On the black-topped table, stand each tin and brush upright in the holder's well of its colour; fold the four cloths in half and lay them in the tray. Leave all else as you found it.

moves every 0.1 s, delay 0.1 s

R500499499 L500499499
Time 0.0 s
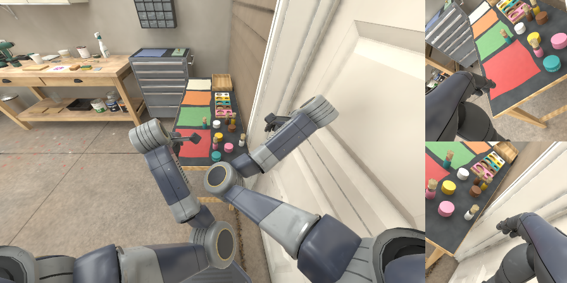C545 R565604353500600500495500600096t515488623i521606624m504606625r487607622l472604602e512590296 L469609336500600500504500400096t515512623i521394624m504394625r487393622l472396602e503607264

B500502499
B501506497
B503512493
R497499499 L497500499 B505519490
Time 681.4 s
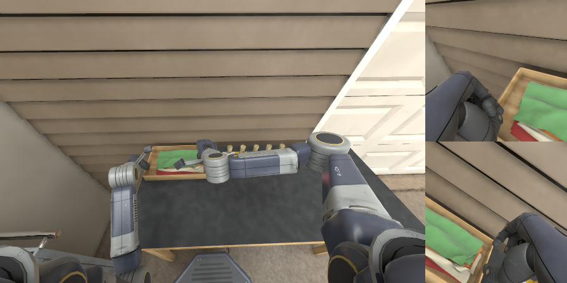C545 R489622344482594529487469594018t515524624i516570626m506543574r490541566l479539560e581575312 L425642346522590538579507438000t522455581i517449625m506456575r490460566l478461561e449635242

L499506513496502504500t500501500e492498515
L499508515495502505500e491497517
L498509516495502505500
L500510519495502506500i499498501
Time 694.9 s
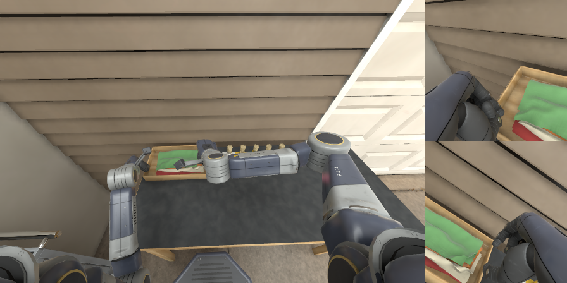C545 R490622344482594529487469594018t515524624i516570626m506543574r490541566l479539560e581575311 L426642344523590538578506438000t521456584i517450625m506456577r490460567l478461560e449636240

Lt495550527i503461497m499446538r497443549l495457546
Lt497538508i504477497m500455518r497442528l494434527
Lt499519498i503484496m500477502r500459505l496450506
Lt500508498m500487499l499473493
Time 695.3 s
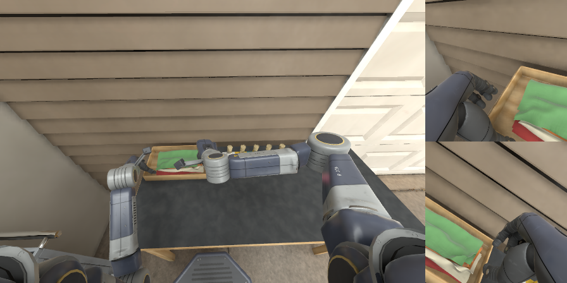C545 R490622344482594529487469594018t515524624i516570626m506543574r490541566l479539560e581575311 L426642344523590538578506438084t515504625i519404627m504406626r487412623l474424610e449636240

Lr501492499l500491496
Ll500494497
R501499498t500496500i500504500 L500499498
R502497495t500488500i500512500 L501494495
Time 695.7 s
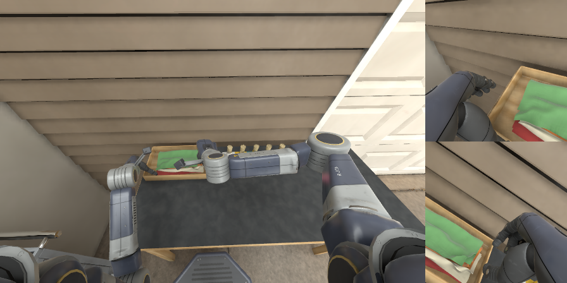C545 R490622344482594529487469594018t515524624i516570626m506543574r490541566l479539560e581575311 L426642344523590538578506438096t515512623i521394624m504394625r488393622l472396603e449636240

R503495491501500500500t500480500i500520500 L502488492500502500500
R504493487502500500500t500475500i500525500 L504484489500503500500
R505492485t500475498i500524498 L504482488499503500500
R505492484501500500500t500483498 L505482487499503500500
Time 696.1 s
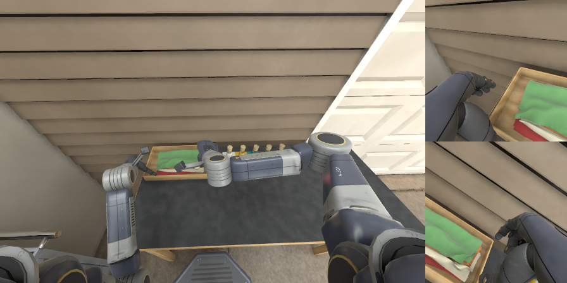C545 R491620341482594530487467594047t515505625i515590626m506544575r490541566l479539560e582575311 L426637341523590538577506437096t515512623i521394624m504394625r488393622l472395602e450636240

R506491485502500500500i500507498e503496500 L505483487499503500500
R507491485e504494500 L505484486500503501500
R509492484502500500500 L505483486502503501500
R510492484502500501500 L505484485503503501500
